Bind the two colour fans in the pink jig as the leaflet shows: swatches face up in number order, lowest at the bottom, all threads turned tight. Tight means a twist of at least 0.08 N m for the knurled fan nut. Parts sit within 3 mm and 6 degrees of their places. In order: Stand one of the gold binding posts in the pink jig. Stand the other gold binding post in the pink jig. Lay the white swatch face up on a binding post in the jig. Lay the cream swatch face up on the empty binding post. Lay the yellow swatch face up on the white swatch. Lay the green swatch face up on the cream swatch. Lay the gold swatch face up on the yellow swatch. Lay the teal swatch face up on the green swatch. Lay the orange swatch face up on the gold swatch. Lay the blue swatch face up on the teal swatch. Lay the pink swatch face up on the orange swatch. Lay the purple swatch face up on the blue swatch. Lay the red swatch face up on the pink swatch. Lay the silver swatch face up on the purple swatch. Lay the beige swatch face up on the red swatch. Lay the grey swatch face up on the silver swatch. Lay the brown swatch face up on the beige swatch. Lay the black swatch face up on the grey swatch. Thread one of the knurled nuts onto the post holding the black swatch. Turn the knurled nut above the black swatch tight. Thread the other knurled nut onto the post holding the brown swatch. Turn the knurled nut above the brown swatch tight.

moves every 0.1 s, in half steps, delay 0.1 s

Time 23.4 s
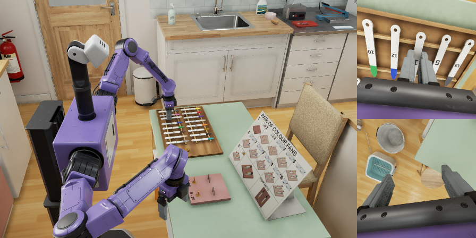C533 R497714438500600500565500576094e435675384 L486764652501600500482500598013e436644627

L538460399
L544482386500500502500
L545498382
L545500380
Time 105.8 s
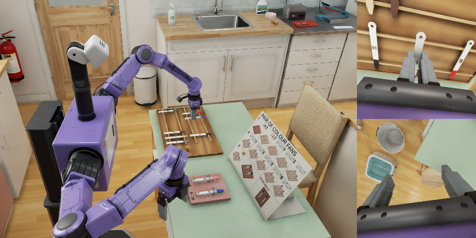C533 R497714438500600500565500576094e435675384 L522757637500600501482499598013e456652621

L510498374
L509498376
L512500374
L512500374
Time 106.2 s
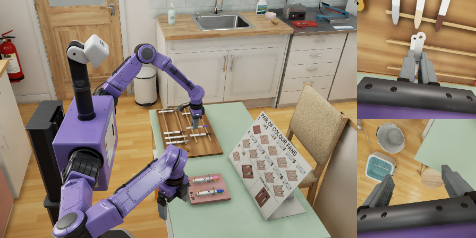C533 R497714438500600500565500576094e435675384 L523757611500600501482499598013e462646607

L511500376
L509500376e523492439
L509500376
L509500376
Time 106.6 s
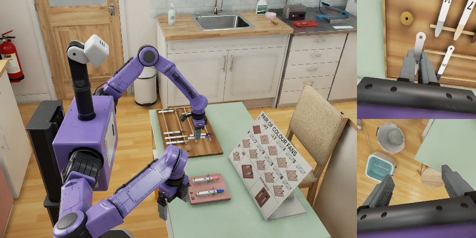C533 R497714438500600500565500576094e435675384 L525757588500600501482499598013e466644595

L511500376
L511500376
L511500376
L511498376
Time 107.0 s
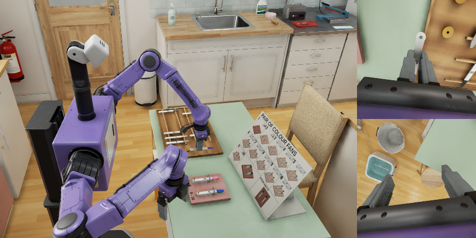C533 R497714438500600500565500576094e435675384 L527757568499600501482499598013e469644584

L509500376
L509500376
L512500374
L512502374e511532435
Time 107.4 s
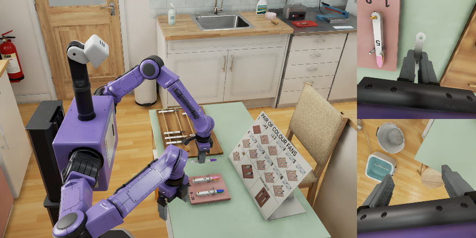C533 R497714438500600500565500576094e435675384 L529757542499600501482499598013e472648566

L513506376e513538437
L514510387e516546452
L514512399e520550465
L511512423e522546481
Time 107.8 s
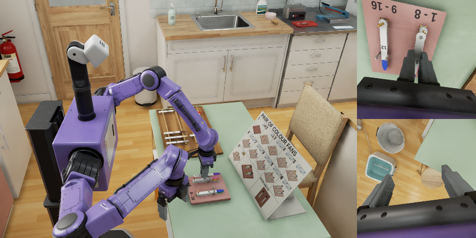C533 R497714438500600500565500576094e435675384 L531758519499600501482499598013e475656557

L511510447e518538491
L507506473e511522498
hold
hold
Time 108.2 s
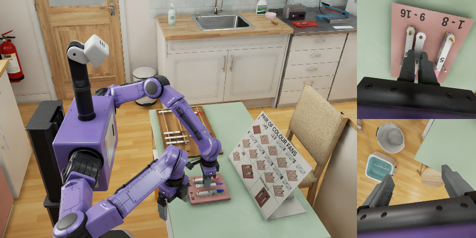C533 R497714438500600500565500576094e435675384 L533760510500600500482500598013e477661555

hold
L502502486500498500500e504512499
L505504472e509522497
L504506474e510524500
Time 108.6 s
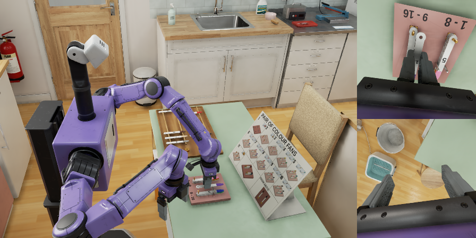C533 R497714438500600500565500576094e435675384 L533760508500600500482500598013e478663555

L504510489e510520502
L500512498e507514507
L500516502e507514507
L500522500e505514505
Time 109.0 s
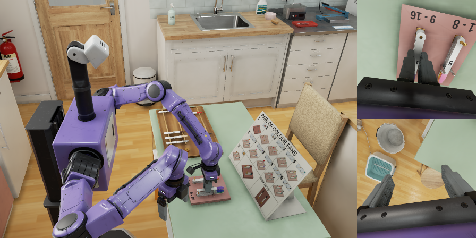C533 R497714438500600500565500576094e435675384 L533762506500600500481500598013e479666555

L500528500
L500522500
L500510500500500500515
hold
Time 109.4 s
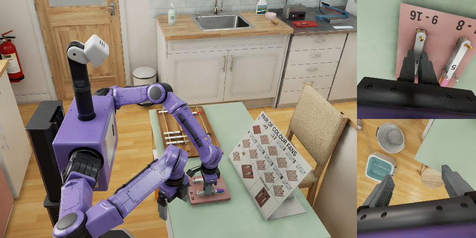C533 R497714438500600500565500576094e435675384 L533766506500600500481500598028e480668555

hold
hold
hold
hold
L499474508
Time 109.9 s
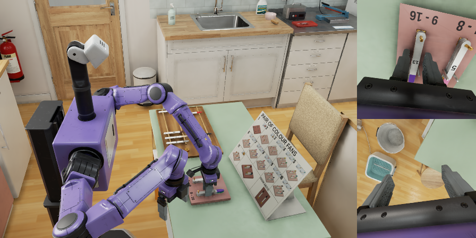C533 R497714438500600500565500576094e435675384 L533766506500600500481500598028e481669555

L499452520
L495442554
L488454589
L488472616e487446585
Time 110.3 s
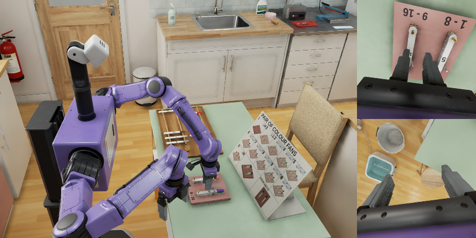C533 R497714437500600500565500576094e435675384 L533759512500600500481500598028e479663559

L486490626e486458591
L486500629e484468591
L486502629e481472586
L486502629e479476586
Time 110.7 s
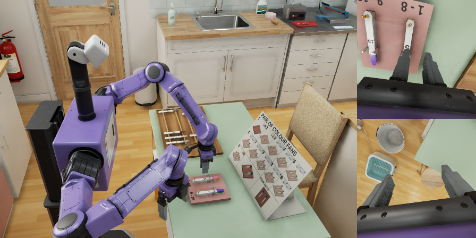C533 R497714438500600500565500576094e435675384 L530756538500600500481500598028e476652579

L486502629e477482583
L486502629e473488583
L488502630
L488502630
